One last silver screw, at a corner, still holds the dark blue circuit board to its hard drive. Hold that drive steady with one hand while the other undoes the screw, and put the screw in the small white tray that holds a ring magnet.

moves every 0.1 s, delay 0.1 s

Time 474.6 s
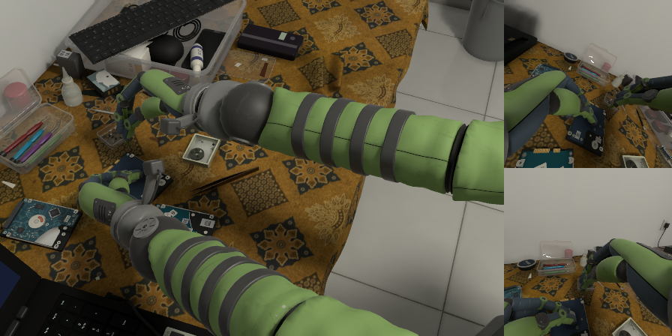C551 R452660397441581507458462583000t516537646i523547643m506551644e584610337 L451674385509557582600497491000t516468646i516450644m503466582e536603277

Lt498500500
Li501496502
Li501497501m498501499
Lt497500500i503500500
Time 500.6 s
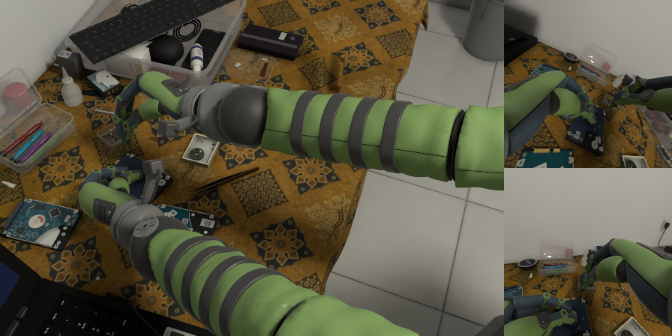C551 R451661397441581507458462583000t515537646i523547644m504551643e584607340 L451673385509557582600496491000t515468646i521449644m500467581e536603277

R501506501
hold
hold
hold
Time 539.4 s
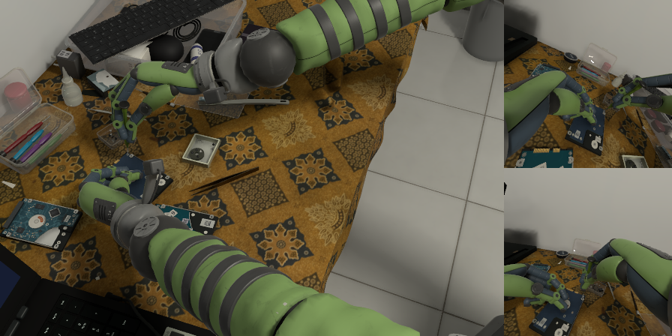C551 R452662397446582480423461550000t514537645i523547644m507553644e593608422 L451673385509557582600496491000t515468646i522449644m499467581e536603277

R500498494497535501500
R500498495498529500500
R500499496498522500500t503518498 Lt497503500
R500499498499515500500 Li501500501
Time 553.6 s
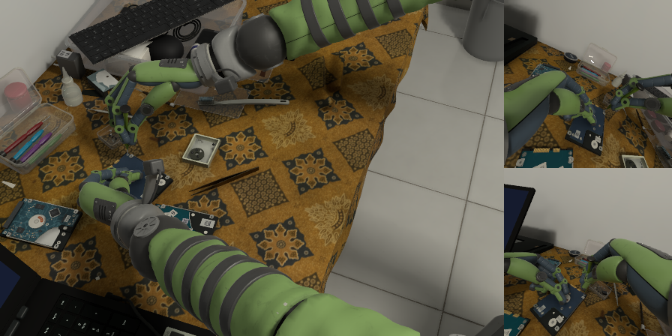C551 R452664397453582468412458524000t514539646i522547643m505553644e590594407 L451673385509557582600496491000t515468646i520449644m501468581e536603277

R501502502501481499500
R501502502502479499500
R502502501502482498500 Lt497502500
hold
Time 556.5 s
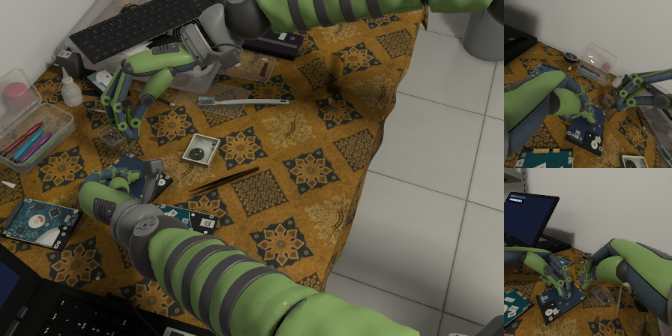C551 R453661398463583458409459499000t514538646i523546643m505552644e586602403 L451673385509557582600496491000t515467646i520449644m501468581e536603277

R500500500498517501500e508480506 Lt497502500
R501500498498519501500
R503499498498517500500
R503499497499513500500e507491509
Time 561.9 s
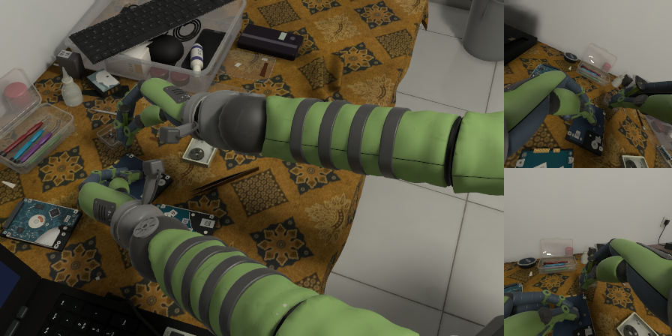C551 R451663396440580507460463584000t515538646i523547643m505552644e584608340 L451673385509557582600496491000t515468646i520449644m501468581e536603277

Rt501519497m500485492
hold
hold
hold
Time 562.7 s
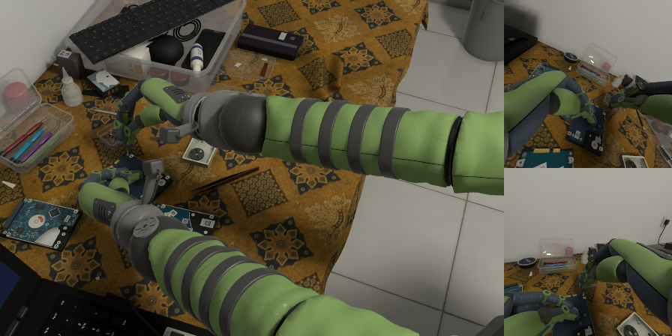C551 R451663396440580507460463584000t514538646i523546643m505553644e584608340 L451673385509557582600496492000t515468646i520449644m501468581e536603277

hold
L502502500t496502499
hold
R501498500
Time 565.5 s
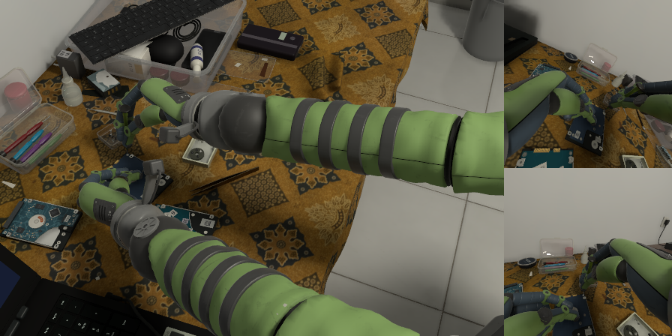C551 R451663396440580507460463584000t514538646i523546643m505553644e584608340 L451673385509557582600496491000t515467646i520449644m501468581e536603277

hold
Lt497503499
L501502500
hold
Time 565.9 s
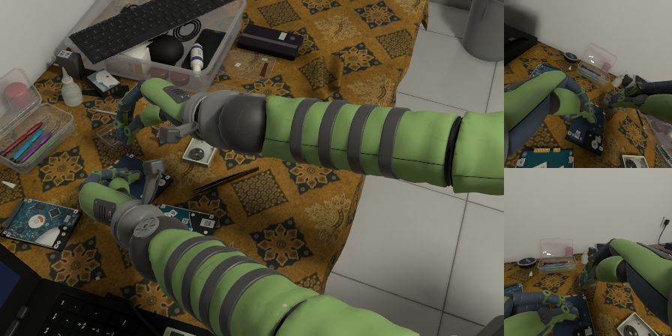C551 R451663396440580507460463584000t514538646i523546643m505553644e584608340 L451673385509557582600496491000t515467646i520449644m501468581e536603277

Lt497504499
hold
hold
hold
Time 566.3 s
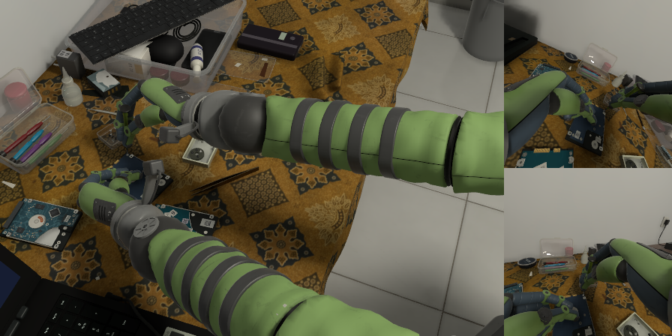C551 R451663396440580507460463584000t514538646i523546643m505553644e584608340 L451673385509557582600496491000t515468646i520449644m501468581e536603277

hold
hold
hold
Lt496505500
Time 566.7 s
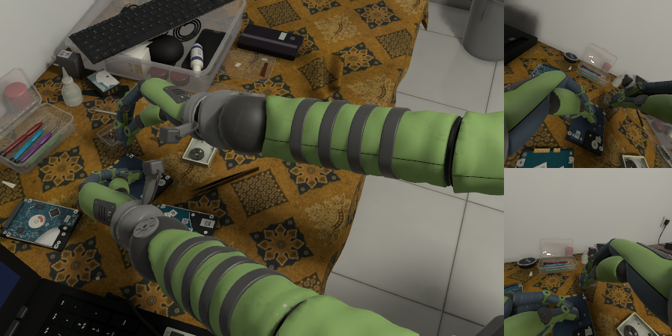C551 R451663396440580507460463584000t514538646i523546643m505553644e584608340 L451673385509557582600496491000t515468646i520449644m501468581e536603277

Lm499499500
hold
hold
Li501500500
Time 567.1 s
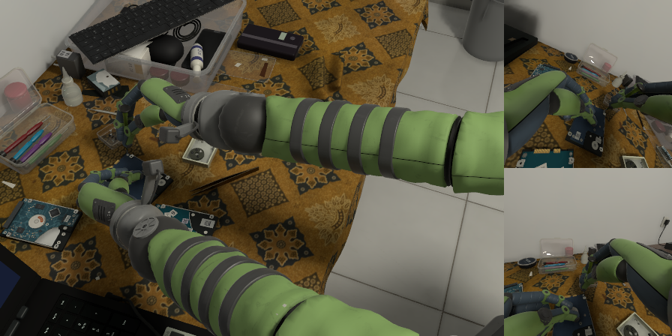C551 R451663396440580507460463584000t514538646i523546643m505553644e584608340 L451673385509557582600496492000t515470646i520449644m500467581e536603277

Lt497502499
hold
Lt497501499
hold
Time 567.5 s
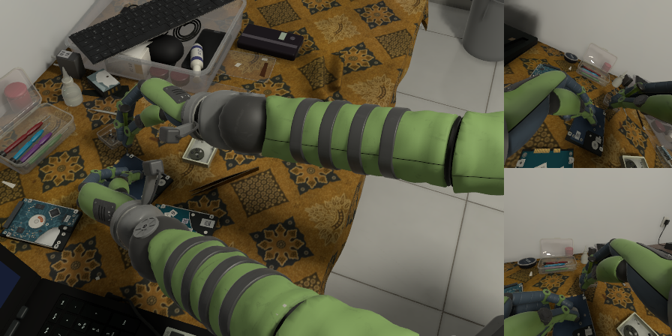C551 R451663396440580507460463584000t514538646i523546643m505553644e584608340 L451673385509557582600496491000t515469646i521449644m500467581e536603277

Lt496502499
hold
hold
hold
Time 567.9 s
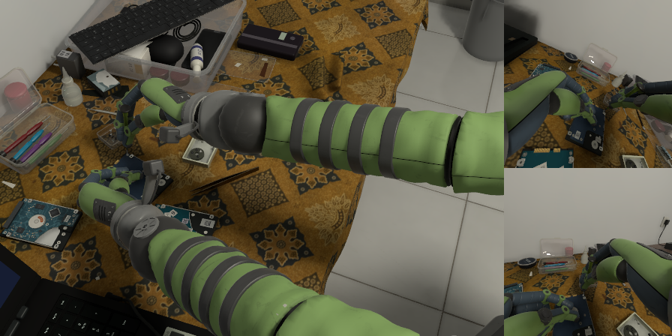C551 R451663396440580507460463584000t514538646i523546643m505553644e584608340 L451673385509557582600496491000t515468646i521449644m500467581e536603277

hold
R501501500 Li499500500
R501503500500499500500 L501501500t496502499
R502503501500496500500
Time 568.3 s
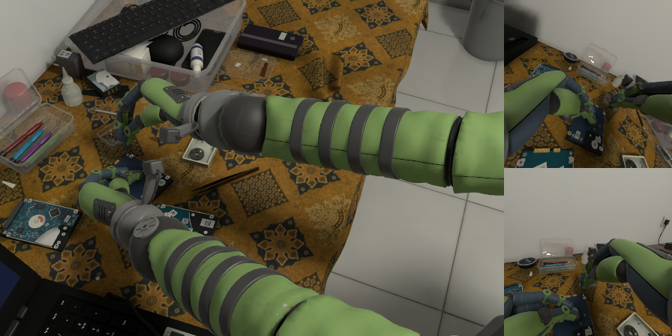C551 R451663396440580507460463584000t514538646i523546643m505553644e584608340 L451673385509557582600496491000t515468646i521449644m500467581e536603277

R502503502500492499500 L501502500
R502503503501487499500
R502503504501482499500t502518497i498493497 L501502500
R503503504502479499500
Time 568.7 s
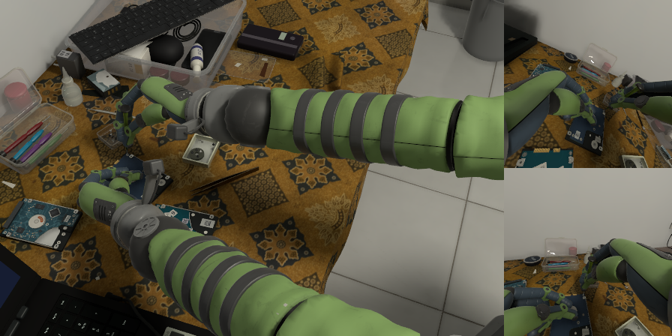C551 R451664396440580502452462579000t514538646i523546643m505553644e584605342 L451673385509557582600496491000t515468646i521449644m500467581e536603277

R503503504502477499500 Li501500500
R503503503502477499500
R503503503502477499500
R502503503502477499500e503481575 Lt497502500
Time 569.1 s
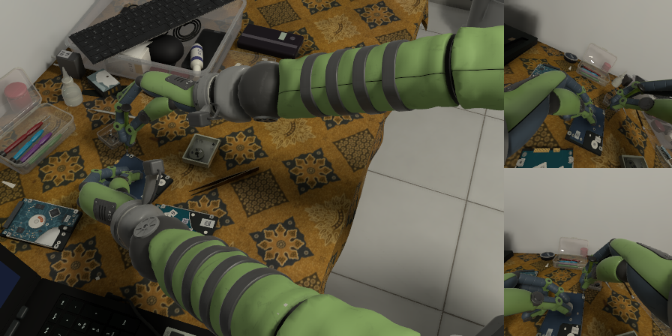C551 R452664397442581489434460564000t514538645i523546643m505553644e584593357 L451673385509557582600496491000t515468646i522449644m500467581e536603277

R502503503501477499500 Li499500500
R502503503501477499500
R502504502501479499500
R502504501501481499500e508516576
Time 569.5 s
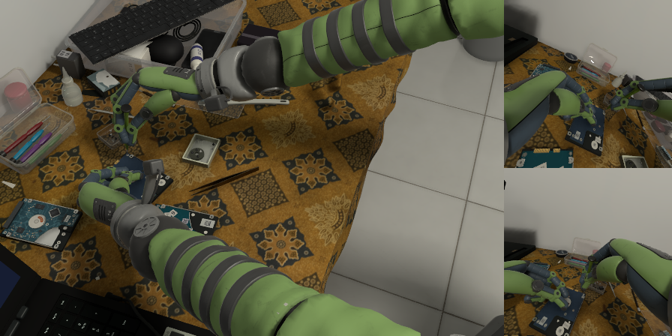C551 R452664397446581477420460544000t514539645i523547643m505554644e586587380 L451673385509557582600496492000t515469646i521449644m500467581e536603277

R502505500500485499500e508520564
R501502502500489500500e508522555
R500500503500491501500e506521541
R501500502500492501500 Lt498500499
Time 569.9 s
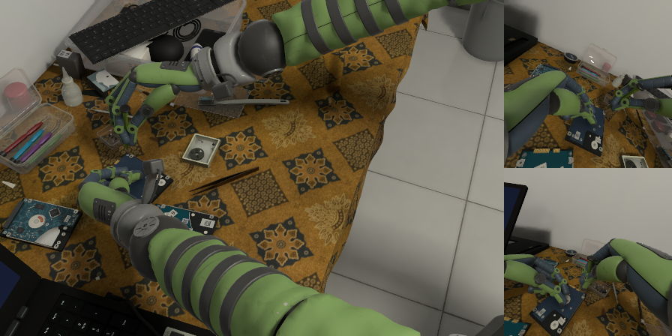C551 R452664397451582470414459530000t514539645i523547643m505554644e588591401 L451673385509557582600496492000t515469646i521449644m500467581e536603277

R501501502500491500500
R502501502501487500500
R502501502502483499500 L501501500
R501501502502479499500
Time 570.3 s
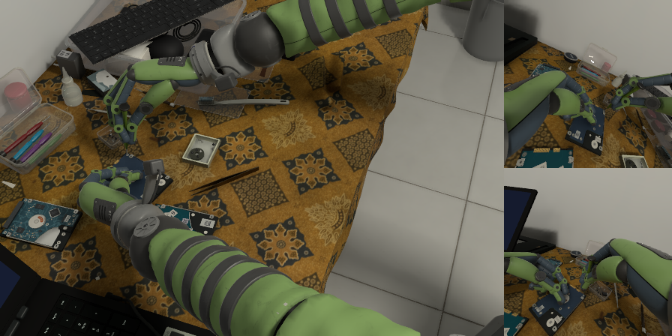C551 R452664398454582465411458520000t514538645i523546643m505553644e589595406 L451673385509557582600496491000t515468646i521449644m500467581e536603277

R501502502502479498500 Lt497502500
R502502501502484499500
R503502500501491499500 L501502500
hold
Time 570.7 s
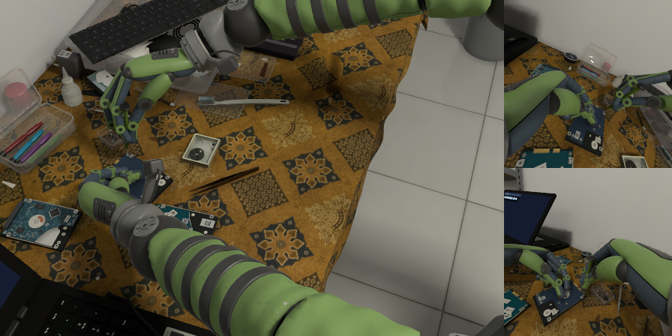C551 R452664398462583459409459500000t514538645i523546643m505553644e585603403 L451673385509557582600496491000t515469646i521449644m500467581e536603277

hold
hold
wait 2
R502499499
R502496499
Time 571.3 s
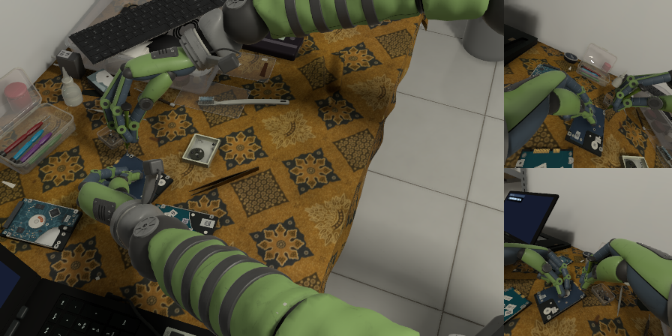C551 R452664398463583458409458499000t514538645i523546643m505553644e585604403 L451673385509557582600496492000t515469646i521449644m500467581e536603277

R503494499 Li500501500
R502493499 Lt497500499
R501493500500503500500
R501496501499507500500t504518498m500485493 Lt498500500
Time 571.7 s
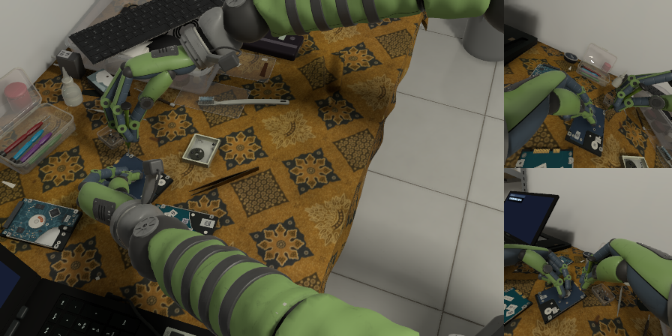C551 R453663398463583458409459499000t514538645i523546643m505553644e585603403 L451673385509557582600496492000t515468646i521449644m500467581e536603277

R501497500499514500500e507479504 L501501500
R502498499498519501500
R502499497498519500500 L502502500
R503499497499515500500
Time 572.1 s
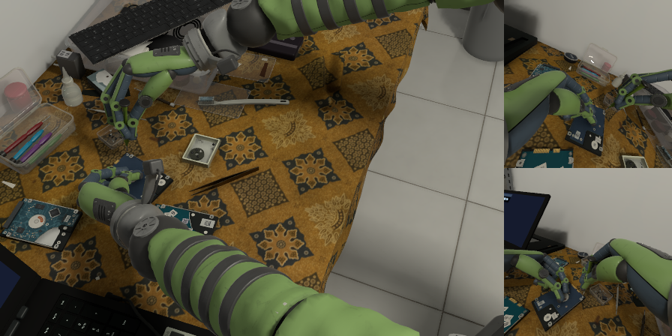C551 R452662399458582462410459511000t515538646i523546643m505553644e587597404 L451673385509557582600496491000t515468646i521450644m500467581e536603277

R502498497499512500500e506494509
R503500498499510500500 L501502500
R504503495499509499500
R504503496499509499500
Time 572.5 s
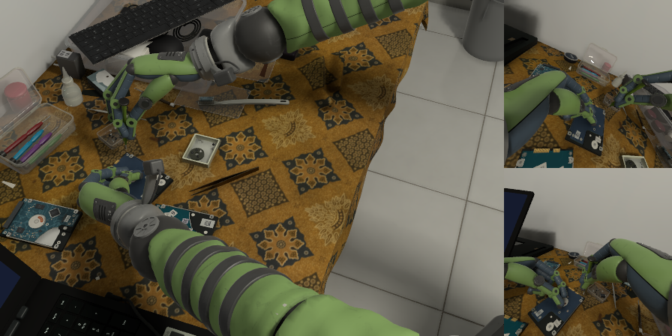C551 R452661398452581467413459526000t515538646i523546643m505553644e590593408 L451673385509557582600496491000t515468646i521450644m500467581e536603277

R503501496500509500500
R502497499500510501500
R501497499499514501500 Lt497500499
R501498498498518501500
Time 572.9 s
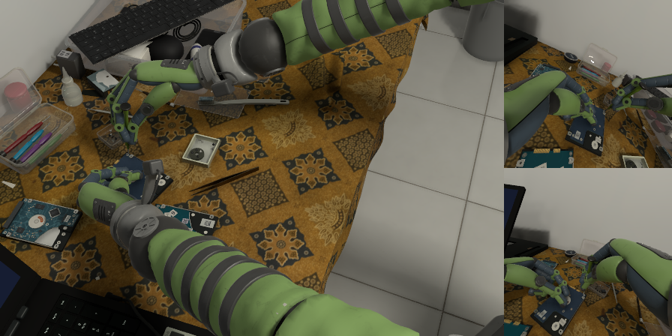C551 R452663397450582472415460534000t515538646i523546643m505553644e588588396 L451673385509557582600496491000t515468646i521450644m500467581e536603277

R500498497498521500500
R500497497498523500500
R500497497498527500500
R500497495498531501500
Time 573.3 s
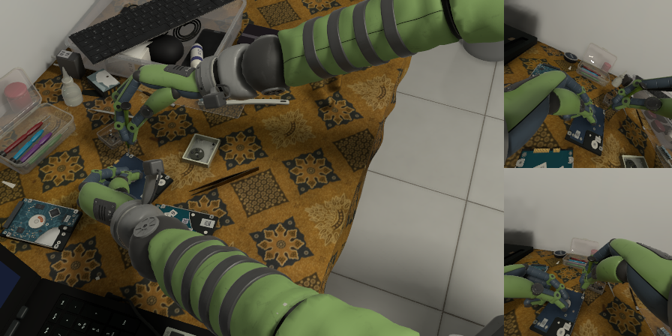C551 R452663397445581481424461552000t515538646i523546643m505553644e586586374 L451673385509557582600496491000t515467646i521450644m500467581e536603277

R499496494498531501500
R498495492498530502500t502519497
R498497493498524502500
R499501494499518501500
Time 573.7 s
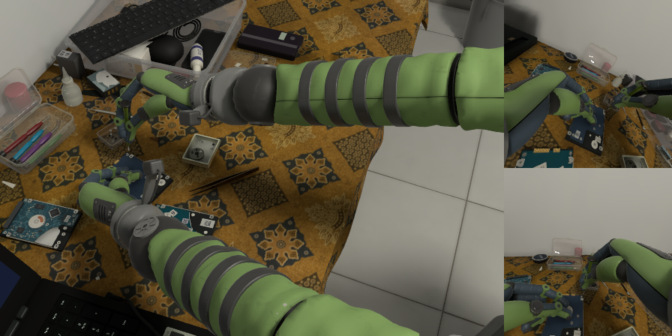C551 R452662398441581497446463575000t515538646i523546643m505553644e584597348 L451673385509557582600496491000t515467646i521450644m500467581e536603277

R500503497 Lt496502500
R501504499500506500500
R501504500
R501503500500501500500
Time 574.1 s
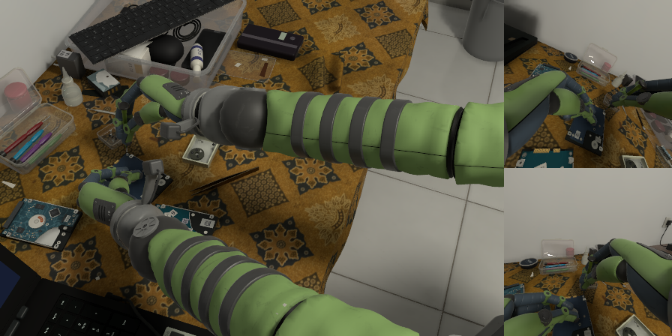C551 R451662396441580506459463583000t514538646i523546643m505553644e584606341 L451673385509557582600496491000t515468646i521450644m500467581e536603277

R501502500
hold
hold
hold
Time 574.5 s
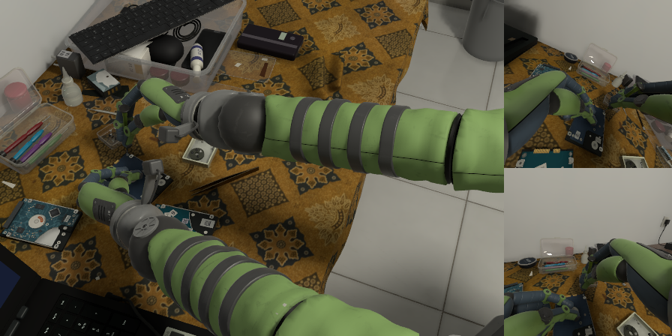C551 R451663396441580506459463584000t514538646i523546643m505553644e584608340 L451673385509557582600496492000t515469646i521450644m500467581e536603277

hold
hold
R501500502
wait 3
Li499500500
Lt496500499
Re500497505
hold
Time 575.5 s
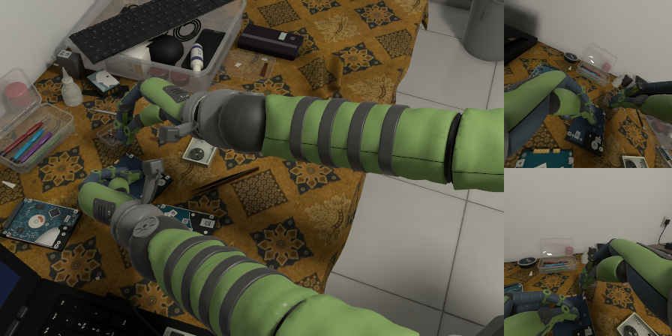C551 R451663396441580506459463584000t514538646i523546643m505553644e584608341 L451673385509557582600496492000t515468646i521449644m500467581e536603277

Re499494508
R501501501
R501502500
R502502500500499500500 Lt497502499i501500500
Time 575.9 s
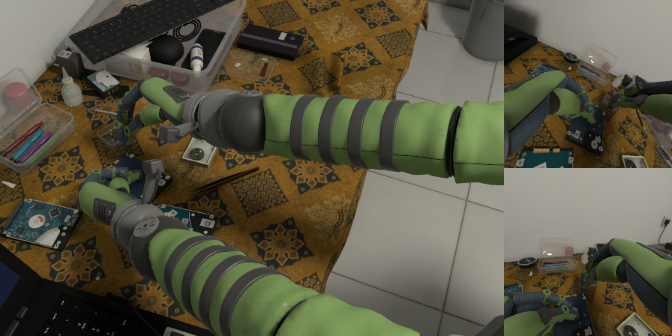C551 R451663396441580506459463584000t514538646i523546643m505553644e584606342 L451673385509557582600496491000t515468646i520449644m500467581e536603277

R502502501500495500500
R502502502501490500500
R502502503501485499500
R503502504502481499500 Li499501500
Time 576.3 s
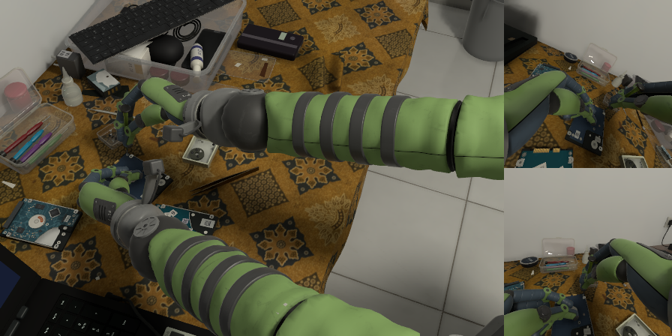C551 R451663396440580504456463582000t514538646i523546643m505553644e584604343 L451673385509557582600496491000t515467646i522449644m500467581e536603278

R503502504502479499500
R503503504502477500500
R503503504502477500500e498477550
R502503504502477500500e500480556 Lt497503500
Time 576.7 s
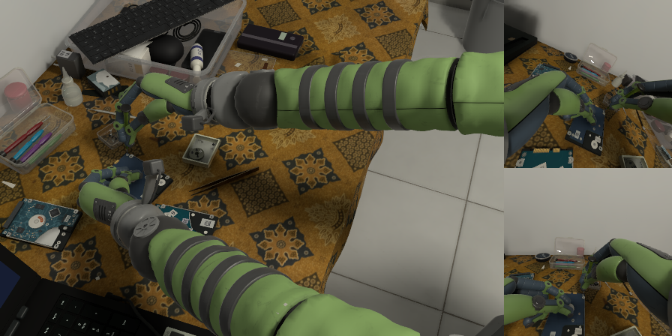C551 R452664397441580493439461569000t514538646i523546643m505553644e584595352 L451673385509557582600496491000t515467646i521449644m500467581e536603278

R502503504502477499500e501484562
R502503504502477499500e502489568
R502503503502476499500e503496571
R501502503502476499500
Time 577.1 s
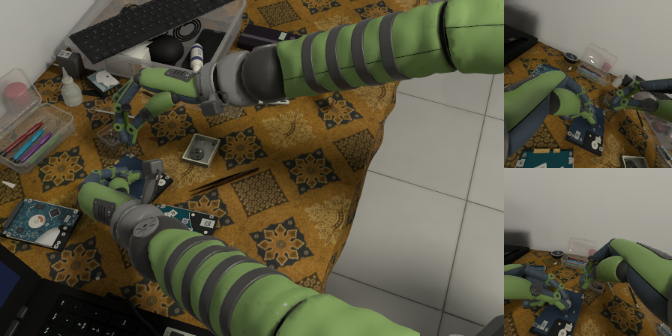C551 R452664397444581481424459550000t514538646i523546643m505553644e584589370 L451673385509557582600496492000t515469646i521449644m500467581e536603277

R501501504501477500500
R501501504501477500500
R501501504501477500500
R501501504502477499500
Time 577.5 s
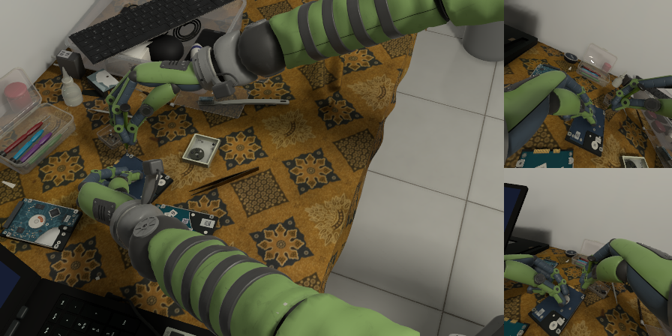C551 R452664398451582469413458528000t514538646i523546643m505553644e586590390 L451673385509557582600496492000t515469646i521449644m500467581e536603277

R501501504502477499500
R501502503502479499500 Lt497501500
R502502502501486499500
Lt497500500
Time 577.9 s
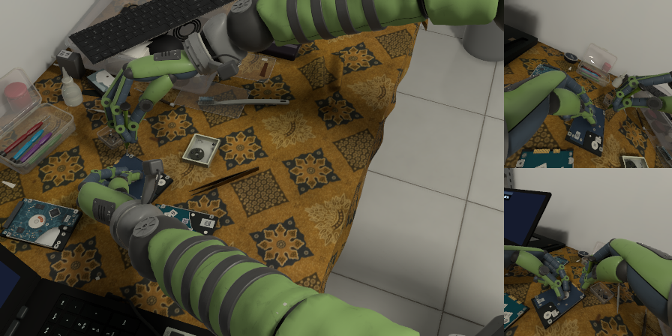C551 R452664398460583460409458504000t514538646i523546643m505553644e584600396 L451673385509557582600496492000t515469646i521449644m500467581e536603277

hold
Lt497500499
R502502499
hold
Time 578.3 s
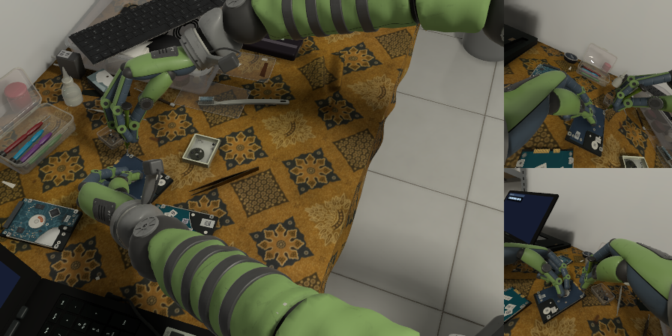C551 R452664399463583458409459499000t514538646i523546643m505553645e583604397 L451673385509557582600496491000t515468646i521449644m500467581e536603277

R502500499
R503497499
R503495499
R502493499
R501493500500502500500
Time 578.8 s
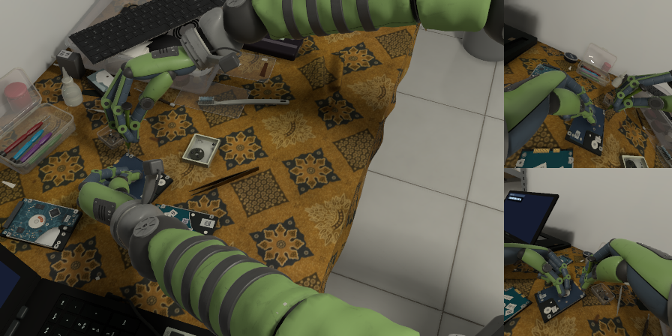C551 R453663399463583458409459499000t514538646i523546643m505553645e583603397 L451673385509557582600496491000t515468646i521449644m500467581e536603277

R501496501499506500500
R501497500499512500500 Li501500500m499500500
R502498498498518501500
R503499496498521500500
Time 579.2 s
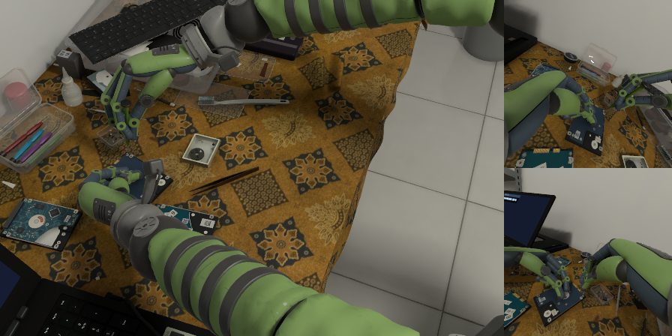C551 R452662399461583460409459504000t514538646i523546643m505553645e584600396 L451673385509557582600496491000t515468646i521449644m500467581e536603277

R503500496498521500500
R503500496498519500500e506480494 Li499500500
R503501496498518499500e502485483
R503502495498519499500e497489460
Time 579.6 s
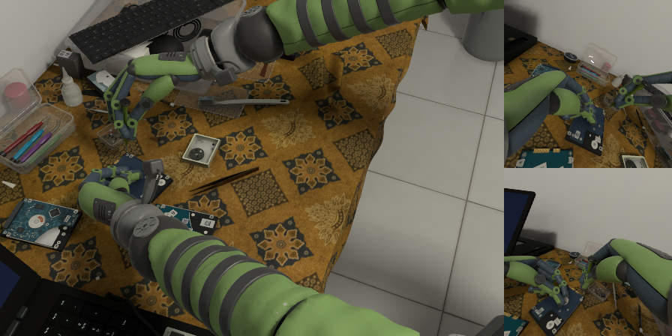C551 R452662398453582467412459523000t514538646i523546643m505553645e587590394 L451673385509557582600496491000t515468646i522449644m499467581e536603277

R503501495498522499500
R502500496498524500500
R501498497498526501500 Lt497502500
R500497497498530501500
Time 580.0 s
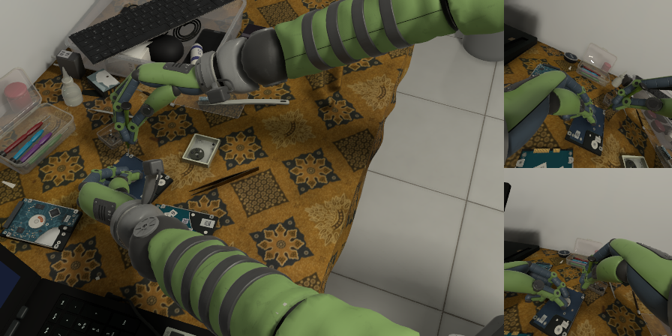C551 R452663397447581477420461546000t514538646i523546643m505553645e586586378 L451673385509557582600496491000t515468646i521449644m499467581e536603277

R499496495498533501500
R498494493498533501500
R498494492498530502500
R498496493499523502500 Li501500500
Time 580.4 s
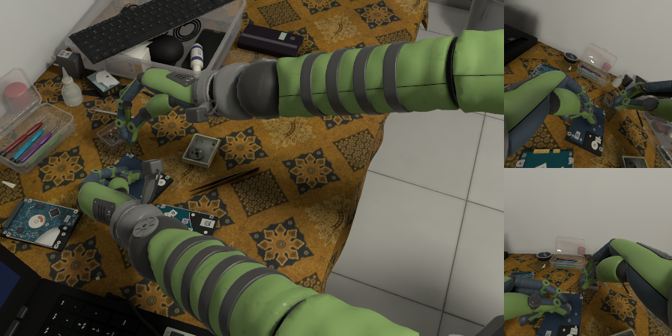C551 R452663398442581494441463572000t514538646i523546643m505553645e584594352 L451673385509557582600496491000t515469646i521449644m499467581e536603277

R499500495499516501500
R499502498
R500503499
R500503500 Li499500500
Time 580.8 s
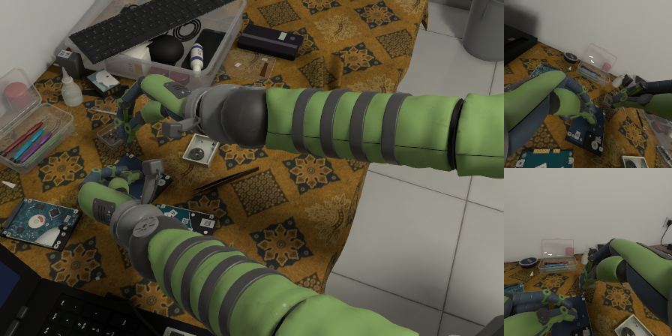C551 R451662397441580505458464583000t514538646i523546643m505553645e584604342 L451673385509557582600496492000t515469646i522449644m499467581e536603277

hold
R501501501 Lt497500500
hold
hold
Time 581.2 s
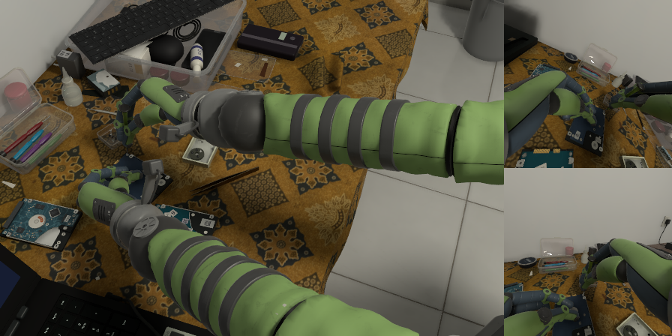C551 R451663396441580506459464584000t514538646i523546643m505553645e584606342 L451673385509557582600496492000t515469646i522449644m499467581e536603277

R501500500 Lt497500499
hold
hold
R501498500
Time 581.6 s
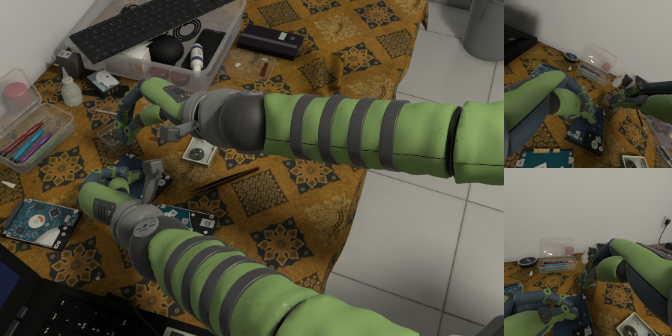C551 R451663396441580506459463584000t514538646i523546643m505553645e584606342 L451673385509557582600496491000t515468646i522449644m499467581e536603277

hold
hold
R501499500
R501500500
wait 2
R501501500
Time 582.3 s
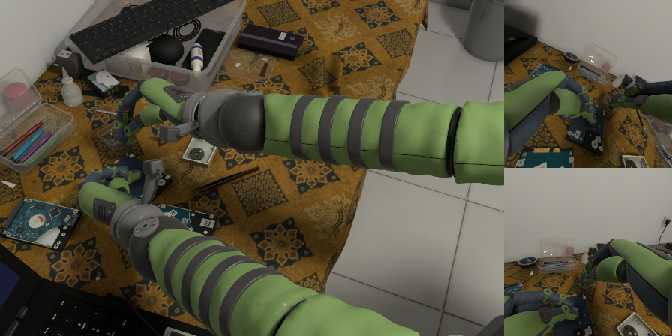C551 R451663396441580506459463584000t514538646i523546643m505553645e584606342 L451673385509557582600496491000t515468646i522449644m499467581e536603277

R501502500
R501503501500497500500
R501503502501492500500
R502503504501486500500 Lt497502500
R503503504502482500500t503518498m500485492
R503503504502479499500
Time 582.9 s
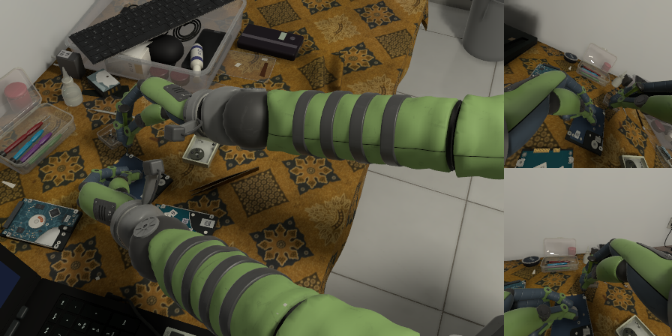C551 R451663396440580504455463581000t514538646i523546643m505553644e584604343 L451673385509557582600496491000t515468646i522449644m499467581e536603277

R503503504502478499500
R502503504502477499500
R502503504501477500500e500476562
R502503504501477500500e502481568
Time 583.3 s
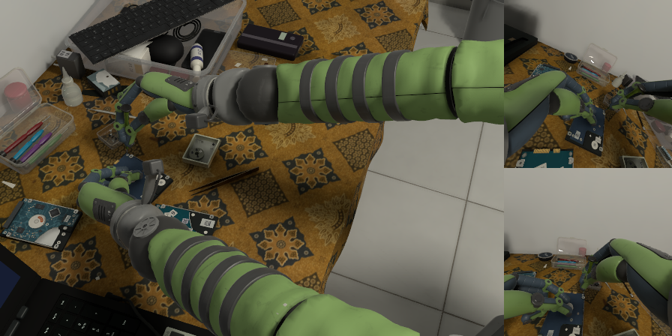C551 R452664397441581493438461568000t515538646i523546643m506553644e584593355 L451673385509557582600496492000t515468646i522449644m499467581e536603278

R502503503501477499500e503488573
R502503503502477499500
R502502503502477499500
R502502503502478500500e506510572 Lt497500500
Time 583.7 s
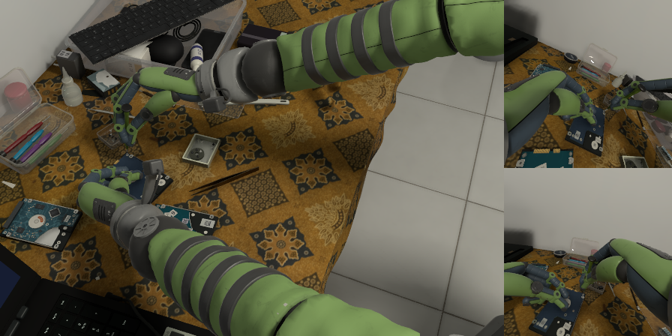C551 R452664397446581479421460547000t516539646i523546643m506553644e585588376 L451673385509557582600496492000t515469646i522449644m499467581e536603277

R501501504501480500500e504516557
R501500504501481500500e500520538
R501500504501480500500 Lt497500499
R501501504501478500500
